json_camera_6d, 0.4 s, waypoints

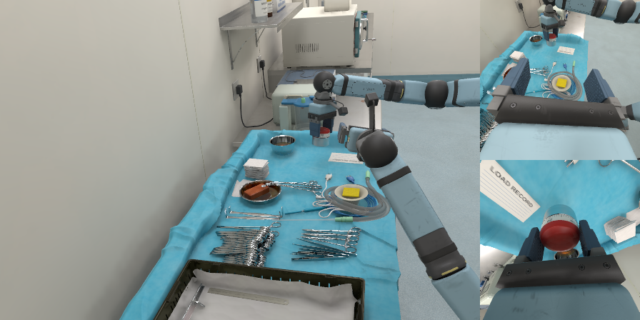R 291 -104 1527, 0 93 36, -75 24 -62, 61. L 306 -66 1070, 8 -28 96, 99 15 -4, 94. Camera 742, -10 -89 -44
{"right": {"position": [0.291, -0.104, 1.527], "rotation": [0.663, 0.267, -0.699, -0.749, 0.242, -0.617], "gripper": 0.061}, "left": {"position": [0.306, -0.066, 1.070], "rotation": [0.129, -0.949, -0.288, 0.989, 0.145, -0.036], "gripper": 0.094}}

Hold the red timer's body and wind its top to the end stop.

{"right": {"position": [0.342, -0.112, 1.468], "rotation": [0.895, 0.247, -0.372, -0.398, 0.063, -0.915], "gripper": 0.053}, "left": {"position": [0.333, -0.073, 1.193], "rotation": [0.240, -0.947, -0.216, 0.945, 0.278, -0.170], "gripper": 0.094}}
